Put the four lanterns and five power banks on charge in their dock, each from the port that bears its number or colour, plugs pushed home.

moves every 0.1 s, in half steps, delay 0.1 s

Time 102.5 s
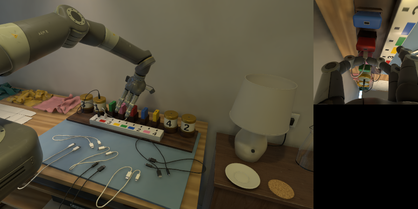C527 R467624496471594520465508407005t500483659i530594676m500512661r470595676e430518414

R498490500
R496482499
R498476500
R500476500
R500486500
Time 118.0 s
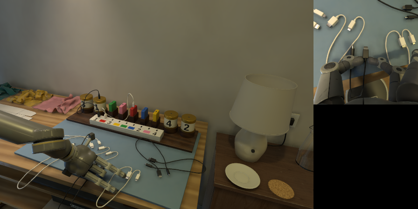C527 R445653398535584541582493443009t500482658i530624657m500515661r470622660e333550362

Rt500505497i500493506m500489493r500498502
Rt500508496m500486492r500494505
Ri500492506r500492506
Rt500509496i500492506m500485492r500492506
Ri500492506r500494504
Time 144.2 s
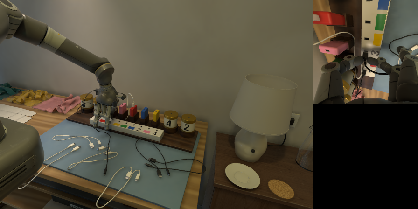C527 R442635482502598521466520408009t500482660i530595676m500514660r470605672e381512410

R500502500
R498504500
hold
R496502499
R498502498
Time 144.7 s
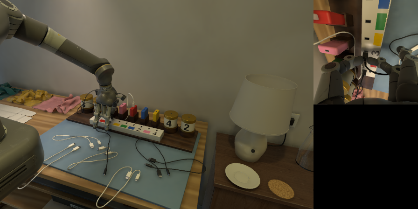C527 R442635482502598521466521408009t500482660i530595676m500514660r470605672e381512410

R498504498
R500506498
R503506496498500498500
R505506497
R507506497498502498500
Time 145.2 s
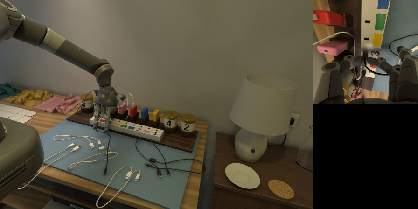C527 R441636482503598521467521408009t500482660i530595676m500514660r470605672e381513410

R509506497498502498500
R511506498496500497500
R506508499
R502508500
R500508502
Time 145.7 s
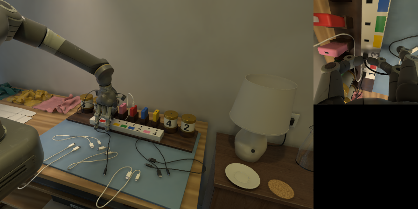C527 R443636482505598520466520408009t500482659i530595676m500514660r470605672e380514411

hold
hold
R500512500500500500500t500523484i500501500m500467476
R500518500502500498500t500525482m500465473
R500520500i500499500m500464473
R500522500i500499500
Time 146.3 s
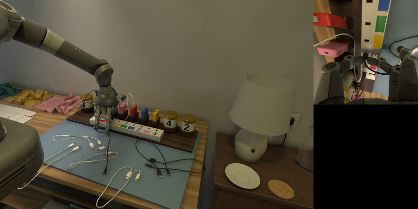C527 R443637482506598521467521408009t500482659i530596676m500514660r470605672e380514410

R500526502
R502524502
hold
hold
hold
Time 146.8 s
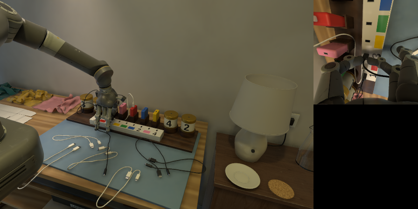C527 R443638482506597521467522408009t500482660i530595676m500514659r470605672e380515411

R498524498
R498526500e499524504
R496528501
R494528501
hold
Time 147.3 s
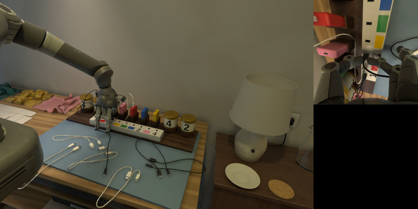C527 R443638483506597522466523409009t500482660i530595676m500514659r470605672e379517411

R498528500498500502500
R502530498
R507530497
R507530497
hold
hold
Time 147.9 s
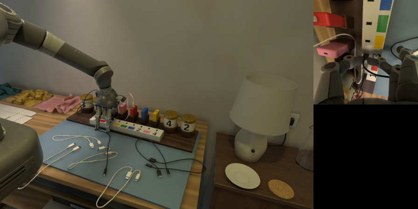C527 R443638482506597522467523409009t500481660i530595676m500514659r470605672e380516411

R502522498t500524484i500503499m500468479r500501499
R502516498t500513491i500514493m500482490r500509494
R500508500t500500497i500522488m500501499r500512492
R502500498t500495499i500521487m500508501r500512491
R513492496t500495499i500515489m500510502r500509493
R524480490t500495499i500509492
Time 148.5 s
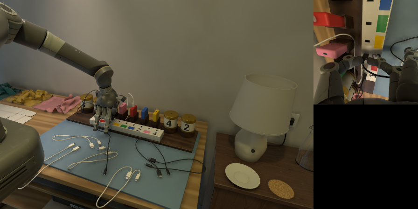C527 R443638482505598521466522408011t500480658i530615665m500514658r470616665e380516411

R530472489t500498500i500506494m500503501r500506495
R528470489r500505496
R518472493i500502498r500505496
R509474497
R504484499
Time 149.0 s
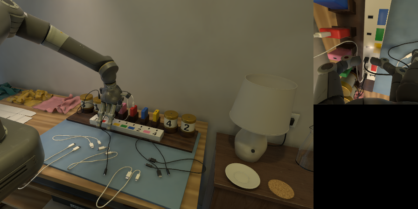C527 R449631480505598521466522408023t500476658i530624657m500522660r470623659e382511410

Rr500502498
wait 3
Rr500503497
hold
hold
R501484496t500502499m500498499r500502498
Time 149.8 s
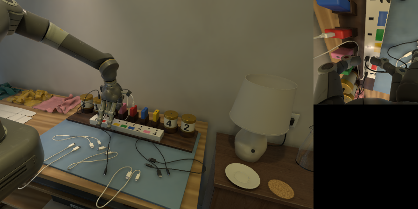C527 R450629480505598521466521408023t500476658i530624657m500522660r470623659e383510410

R501464492t500504498i500497503m500493497r500499500
R500444486t500502499i500500501m500497499r500502498
R500430480500502500500t500504498i500496503m500494497r500501499
R499420469496510501500t500500501i500501499m500502502
R500420455489516504500r500505496e486452475
